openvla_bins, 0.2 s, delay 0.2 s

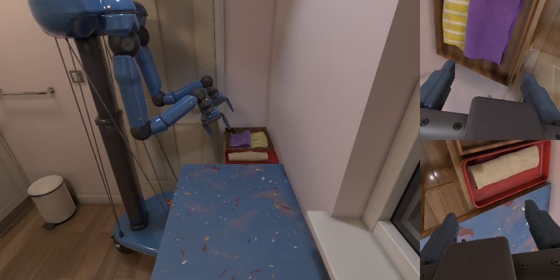R 54 -48 1170, 50 77 40, 87 -41 -28, 94. L 93 -170 1384, 50 77 40, -87 41 28, 94. Base. Camera 1504, -5 -87 -48

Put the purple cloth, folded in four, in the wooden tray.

done
